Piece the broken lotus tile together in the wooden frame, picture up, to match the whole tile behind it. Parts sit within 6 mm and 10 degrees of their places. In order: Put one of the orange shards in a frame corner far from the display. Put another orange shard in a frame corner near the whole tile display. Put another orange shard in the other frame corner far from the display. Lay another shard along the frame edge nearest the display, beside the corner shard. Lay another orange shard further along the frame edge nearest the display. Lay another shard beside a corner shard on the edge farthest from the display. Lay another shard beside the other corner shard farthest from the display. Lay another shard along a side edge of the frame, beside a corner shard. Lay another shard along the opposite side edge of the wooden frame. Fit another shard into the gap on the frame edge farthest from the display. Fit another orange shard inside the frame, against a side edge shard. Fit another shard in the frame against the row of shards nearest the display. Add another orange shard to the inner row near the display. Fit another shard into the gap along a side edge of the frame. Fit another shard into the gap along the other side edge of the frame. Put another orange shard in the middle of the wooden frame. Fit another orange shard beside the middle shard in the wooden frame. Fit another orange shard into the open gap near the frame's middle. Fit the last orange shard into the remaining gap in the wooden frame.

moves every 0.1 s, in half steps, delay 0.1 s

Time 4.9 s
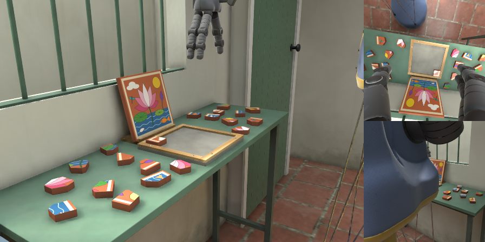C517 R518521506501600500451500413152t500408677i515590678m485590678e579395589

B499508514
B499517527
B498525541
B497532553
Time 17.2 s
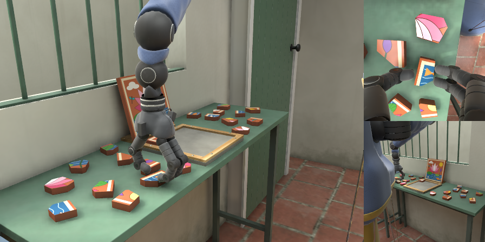C517 R480596439500600500579500439042t500467659i515531660m485532660e512448523

R503498499
hold
hold
Rt500508500i500495500m500495500
hold
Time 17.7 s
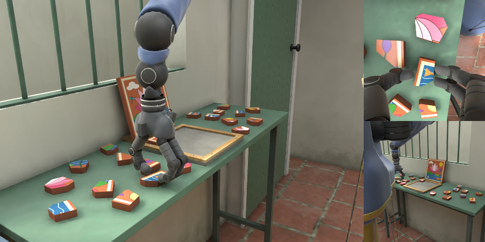C517 R480596439500600500579500439042t500467659i515531660m485531660e512448523

Ri500495500m500495500
Rt500498499i500499500m500499500
Rt500500498i500498499m500498499
Rt500504497i500496498m500496498
Rt500506497i500495498m500494498
hold
Rt500507497i500494498m500493498
hold
R501496498
R501494498
R503492499
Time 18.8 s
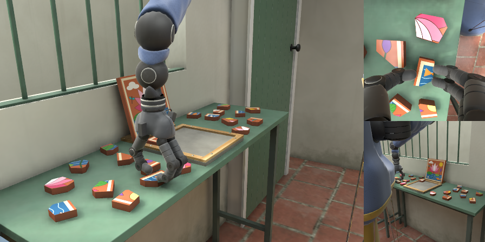C517 R480596439500600500579500439033t500472658i515527660m485527660e512448523

R503488499
R508478506500504500500
R516466518500510500500
R529458539500520500500
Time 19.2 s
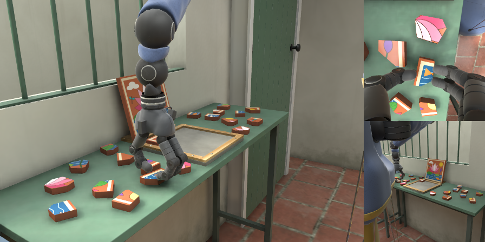C517 R480594439500600500579500438033t500472659i515527660m485527660e512447524

R544458559498530499500
R556464580498540499500e530486599
R568472598501550498500e537490609
R575480606501556498500e543498614
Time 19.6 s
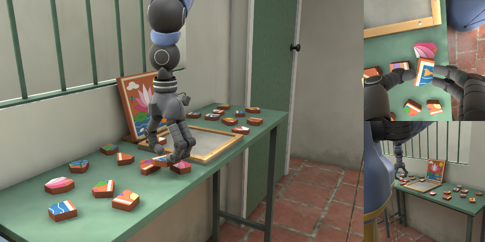C517 R488586451500600499564500423033t500472659i515527660m485527660e517442540

R579490608501556498500e549506616
R576496609501556498500e554510614
R575500606501556498500
R577498607501556498500
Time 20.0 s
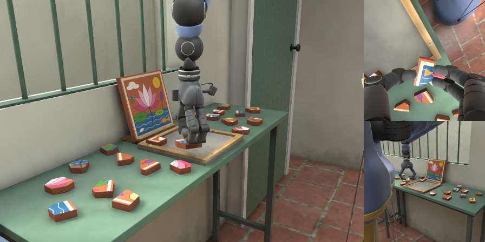C517 R504584474499600499529500404033t500472659i515527660m485527660e527442564

R577498607501556498500e574518614
R575498606501554498500e581516608
R571498600501552498500e584516601
R564498588501546498500e586532597
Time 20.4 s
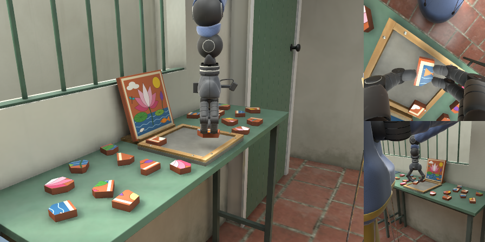C517 R520584496499600499489499401033t500472659i515527660m485527660e543445588

R552496574501538498500e582548587
R540500553501528498500e564542563
R523502532503518499500
R512502512
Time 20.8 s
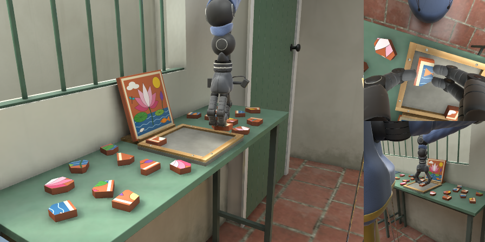C517 R531584513500600499461499408033t500472659i515527660m485527660e560453606

hold
R503496499500500500500
hold
hold
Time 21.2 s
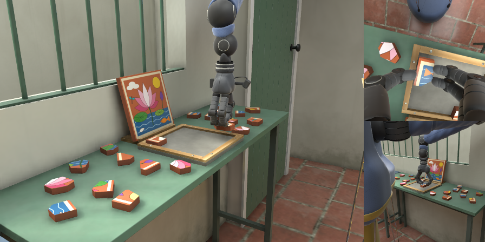C517 R532585514500600500458500409033t500472659i515527660m485527660e561453607

R501498498
hold
hold
hold
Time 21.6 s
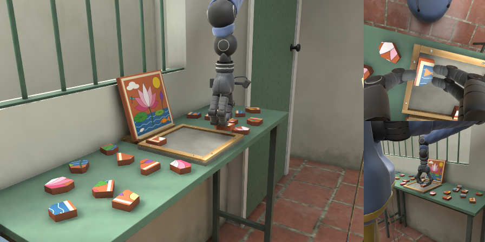C517 R532585515500600500458500409033t500472659i515527660m485527660e561453608

R503498497
R503502497502500501500
R503508497
R504510495503500503500
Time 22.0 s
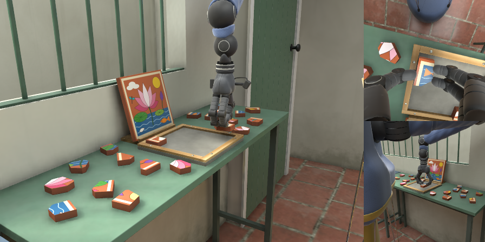C517 R533585514500600500458500409033t500472659i515527660m485527660e561454607

R506508496
R505508498
R503508499
R501508498500502500500
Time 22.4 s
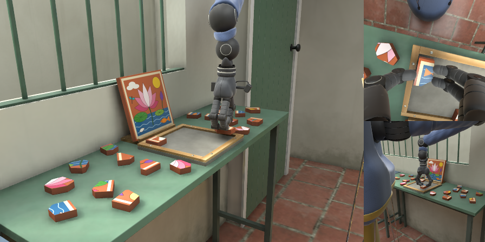C517 R533588514499600501458500409033t500472659i515527660m485527660e559455606

R502508496
R503508497
R503508499
R504506500
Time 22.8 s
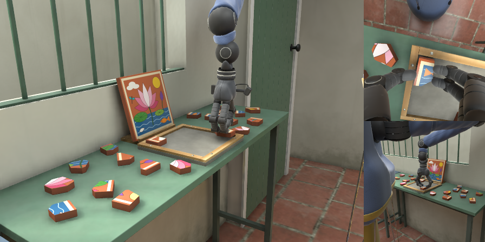C517 R533590514499600501457501410033t500472659i515527660m485527660e558456606

R507504499
R507502499
R505502498
R503502497
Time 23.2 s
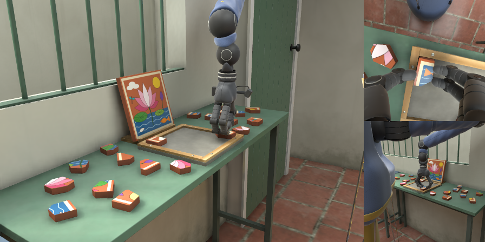C517 R534592514499600501457500410033t500472659i515527660m485527660e559457606

hold
hold
R503496499
hold
hold
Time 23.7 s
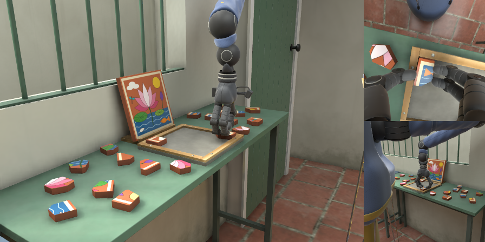C517 R534592514499600501457500410033t500472659i515527660m485527660e558458606

Rt500506497i500495498m500494497
R501494498t500503499i500498499m500498499
Rt500499500i500501500m500501500
Rt500498500i500502500m500502500
R503492497t500496500i500504500m500504500
R504486500t500495500i500505500m500505500
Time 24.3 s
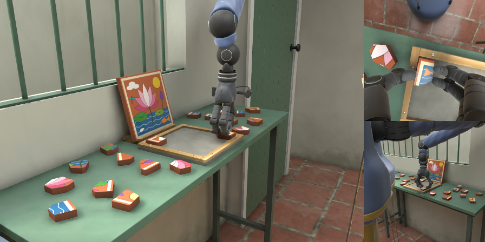C517 R534592514499600501457500410034t500471659i515528660m485528660e559458606

R510476513500498500500
R516466529500496500500e547486536
R526464553499492497500e576490556
R536472575499490497500e602506570
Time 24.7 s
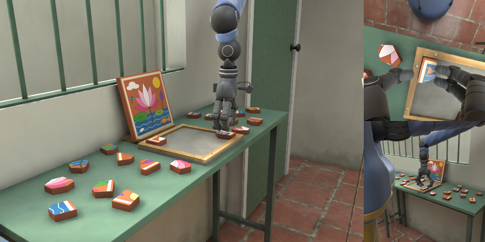C517 R535588517499600501458500409044t500466659i515532660m485533660e563456610

R544484592501490498500e622522579
R549494601502488501500e640534580
R549498601502488501500e644540571
R549498601503488499500e649546564
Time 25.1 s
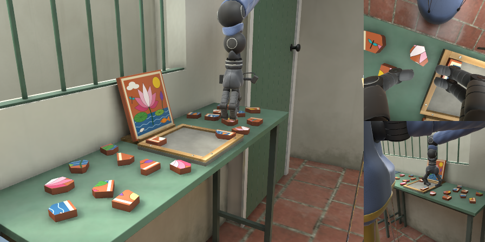C517 R544584536499600500466500406044t500466659i515533660m485533660e588459625

R548498598503488499500
R549498596503488499500
R547498596502488501500
R549498601502486501500
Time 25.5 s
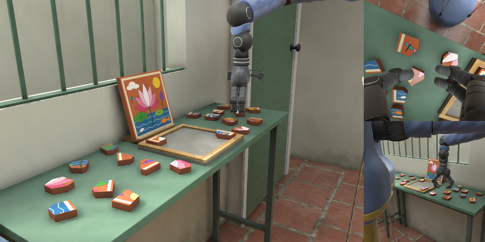C517 R554584556500600499474499403044t500466659i515533660m485533660e619469636

R550498603503486499500
R549498601503488499500
R544498597503488499500
R545502599504488500500
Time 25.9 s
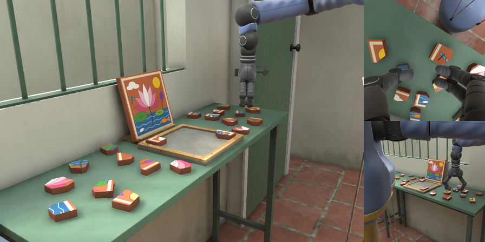C517 R563584575500600499483499401044t500466659i515533660m485533660e650480639

R547508600504488502500
R546514593502490501500e593500487
R540516577502490501500e568472491
R528514554503492499500e537462497
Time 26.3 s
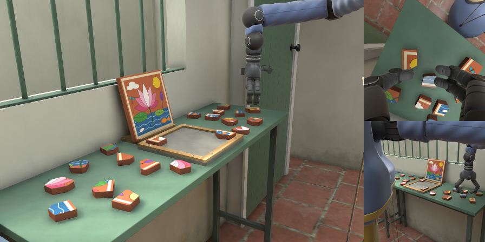C517 R574587598500600499493499400044t500466659i515533660m485533660e673484636

R516510533e516470498
R506504516e509484500
R502500505502500501500e504492500
hold
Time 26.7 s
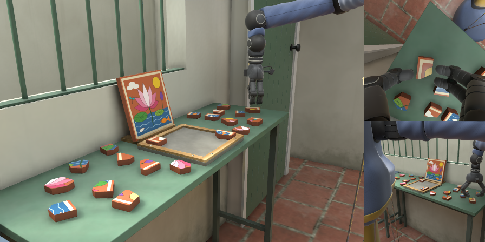C517 R578589607500600499496499400044t500466659i515533660m485533660e678478636

hold
hold
hold
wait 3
R500496496
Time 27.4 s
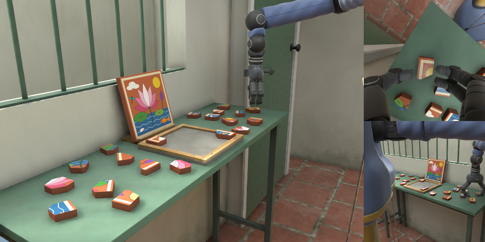C517 R578589607500600500496500400044t500466659i515533660m485533660e678477636

hold
hold
hold
R502512496e495486502
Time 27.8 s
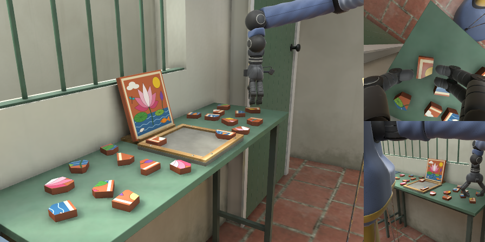C517 R578589607500600500496500400044t500466659i515533660m485533660e678477636

R503526493e483474503
R503530493e485474504
R500524496e488482503
R501512498
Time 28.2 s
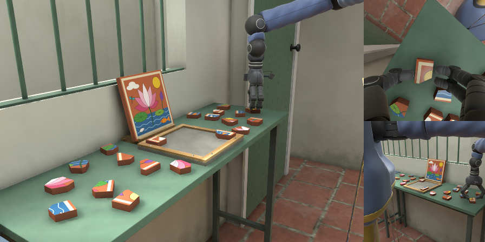C517 R578595606500600500496500400044t500466659i515533660m485533660e675473637

R501502498
hold
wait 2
Rt500505500i500495500m500495500
Rt500508500
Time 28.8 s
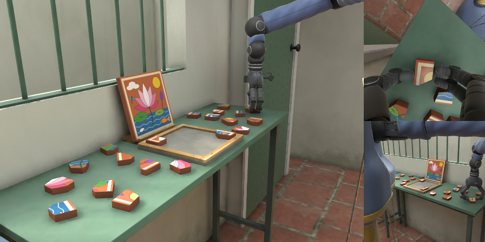C517 R578596606500600500496500400044t500466659i515533660m485533660e674472637

Rt500507500i500495500m500495500
Rt500499500i500495500m500495500
Rt500499499i500499499m500498499
Rt500503498i500497499m500497498
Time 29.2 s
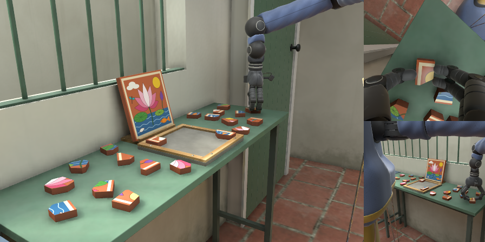C517 R578596606500600500496500400035t500471659i515528660m485528661e674472637

Rt500507497i500496498m500496498
hold
Rt500508497i500494498m500494498
hold
R501496498
R501494498
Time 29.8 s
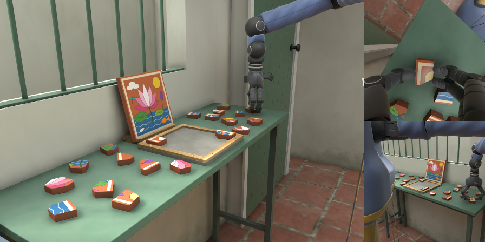C517 R578596606500600500496500400034t500471659i515527660m485527660e674472637

R503492499
R503488497
R495478491500498500500
R484466482500494500500e480482506
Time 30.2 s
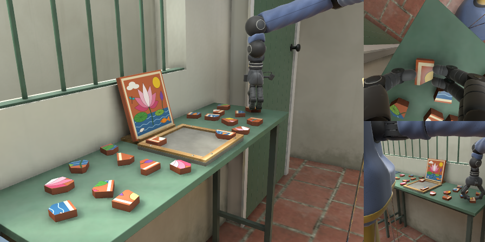C517 R578594606500600500496500400034t500471659i515527660m485527660e674472637

R465458465500486500500
R445458447500480500500
R424464429500472500500
R412472417501466498500
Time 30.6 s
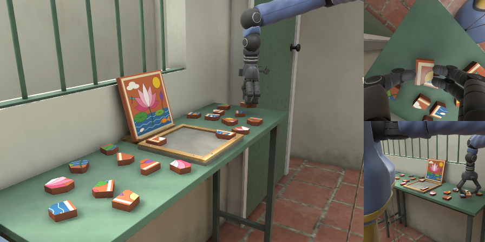C517 R569587598499600500508500400034t500471659i515527660m485527660e666470638

R404482411500462500500
R403490408500462500500
R403494408500462500500
R403496408500462500500
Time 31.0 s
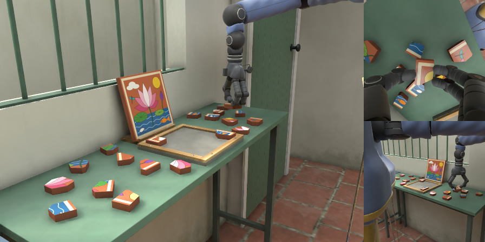C517 R549584580500600500534500406034t500471659i515527660m485527660e638471639

R409496413499464502500
R421496423499468502500e387504474
R429496429501470503500e398500470
R420494425501470503500e390500462
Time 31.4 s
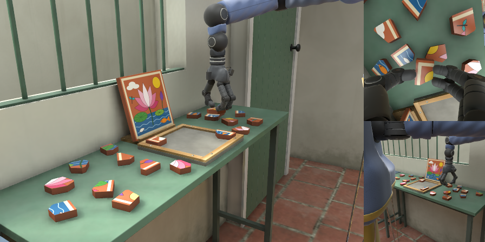C517 R530584563500600500557500418034t500471659i515527660m485527660e609473634

R413496415500466500500e380504451
R406494412500464500500
R411496414499464502500
R425500427499470502500e407488448
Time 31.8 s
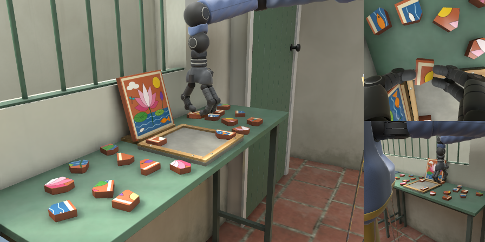C517 R511584546501600500575499434034t500471659i515527660m485527660e584473624

R442500443501476503500
R460500462501484503500
R479502478499490502500
R491502490
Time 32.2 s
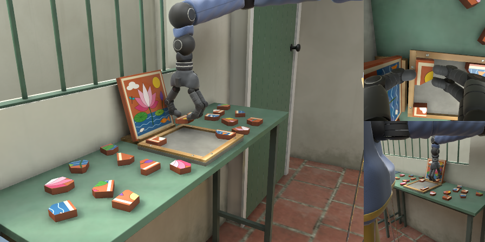C517 R499585536500600500585500447034t500471659i515527660m485527660e568471614

Re492476494
Re494476495
Re495478496
Re495482496
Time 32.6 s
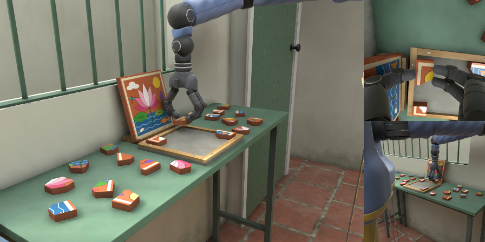C517 R498586535500600500585500448034t500471659i515527660m485527660e566471613

Re495482496
Re495482496
Re495482496
Rt500508496m500495499e495482496
Re495482496
Re495482496
R503494499
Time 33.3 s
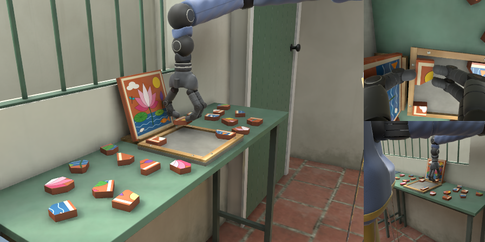C517 R498586535500600499585500448034t500471659i515527660m485527660e566471613

hold
R503496499
Re495484496
hold
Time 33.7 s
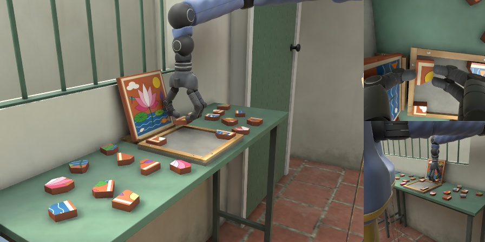C517 R499586535500600499585500448034t500471659i515527660m485527661e567471613

R503496499
R503502499501500498500
R501506498499502497500e495496498
R501510498499502497500
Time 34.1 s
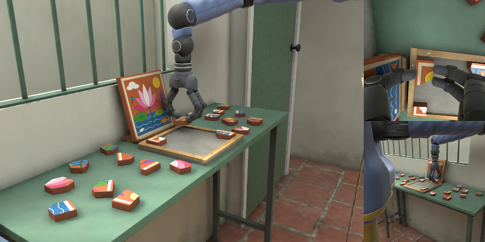C517 R499586535500600500585500448034t500471659i515527660m485527661e566470613

R501508498499502497500
R503508499500502500500
R503506499501502503500
R505506498504500506500
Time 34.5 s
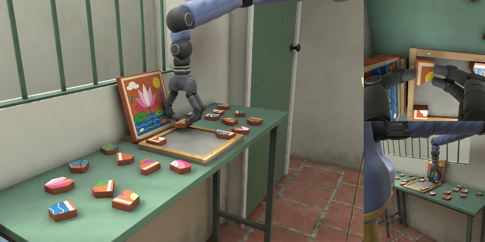C517 R498589535501600499584498446034t500471659i515527660m485527661e565470612

R503506497504500506500
R503506497504500506500
R503506497504500506500
R503506499
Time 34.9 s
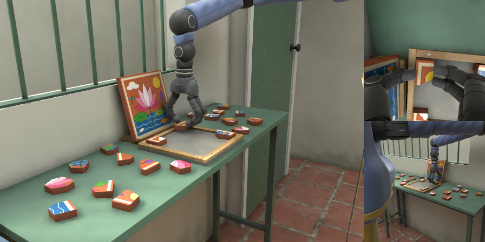C517 R499591535497600502584503446034t500471659i515527660m485527661e565470612

R500504504
R500502504
R502502501
R503496499
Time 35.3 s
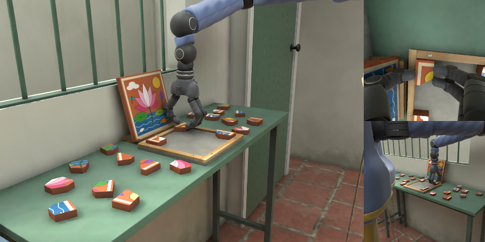C517 R498592536496600502584504446034t500471659i515527660m485528661e566471612

hold
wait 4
Rt500505498i500495498m500496499
R503494499t500502499i500499499m500499499
Rt500499500i500501500m500501500
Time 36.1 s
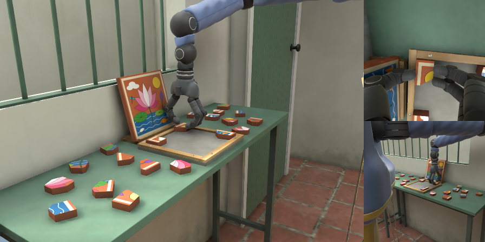C517 R498592536496600502584504446034t500471659i515527660m485528661e566471612

R503492499500502500500t500497500i500503500m500503500
R509478509499510497500t500496500i500504500m500504500
R518464523497522497500t500492501i500508501m500508501
R529464544497540497500m500506501
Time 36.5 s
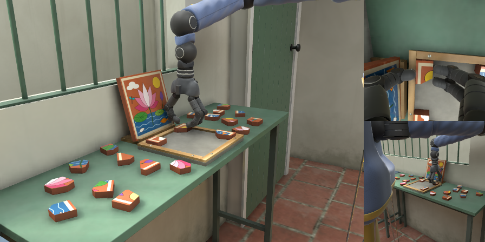C517 R499591536497600502584504445037t500470659i515529660m485529660e567471613

R542472563498556495500t500496501
R553484578498572495500
R561492589499584497500e593500552
R564498592498586499500
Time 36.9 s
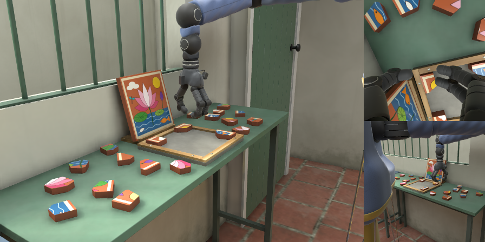C517 R507585549500600501555500417050t500463660i515535661m485535661e580470621

R562498591500586500500
R563502589500584500500
R557508583500580500500
R550514570501568498500
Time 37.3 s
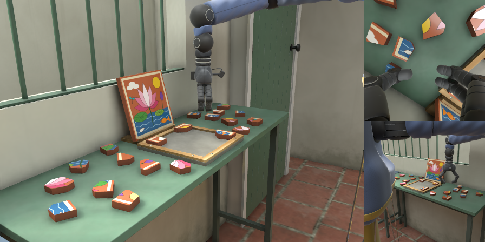C517 R520585568500600500496500400050t500463660i515536661m485535661e601471631

R537516554501552498500
R524512535500534500500
R515508520500520500500
R507500508
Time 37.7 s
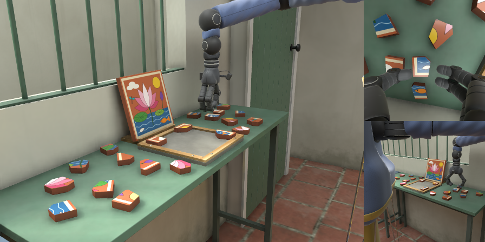C517 R528589580501600500459500409050t500463660i515536661m485535661e615472635

hold
hold
hold
hold
R503512497
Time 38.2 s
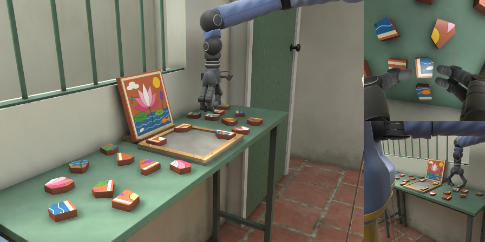C517 R529589582501600500454500411050t500463660i515536661m485535661e616472635

R503526499501502503500
R503530499
R503524497
R503512497
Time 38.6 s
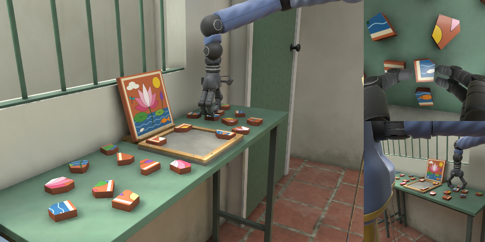C517 R529595582500600500454500411050t500463660i515536661m485535661e615473635

hold
hold
hold
R501498498
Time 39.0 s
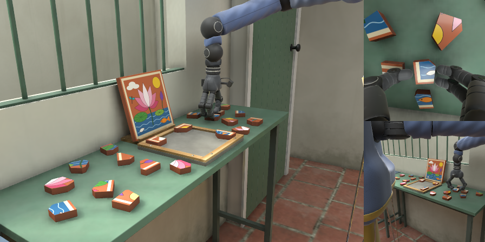C517 R529596582500600500454500411050t500463660i515536661m485535661e615473635

hold
hold
hold
Rt500500501
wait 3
Rt500505498i500495499m500495499
hold
Ri500495499
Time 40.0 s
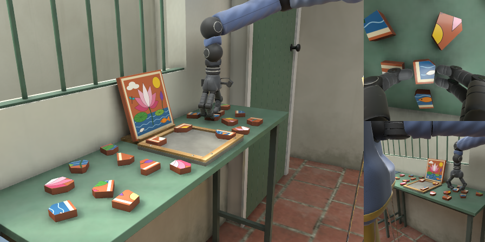C517 R529596582500600500454500411049t500464660i515535661m485535661e615473635

Rt500503499i500495499m500495499
Rt500503499i500499499m500499499
Rt500506499i500498499m500497499
R502498496t500509497i500496498m500496498
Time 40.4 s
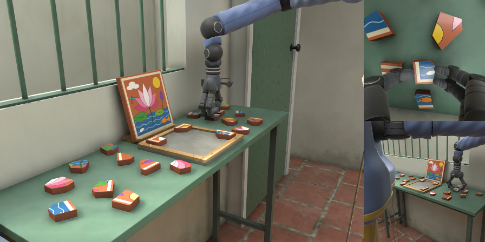C517 R529596582500600500454500411040t500467659i515530660m485530660e615473635

Rt500509497i500494498m500494498
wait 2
R501496498
R501494498
R503492499
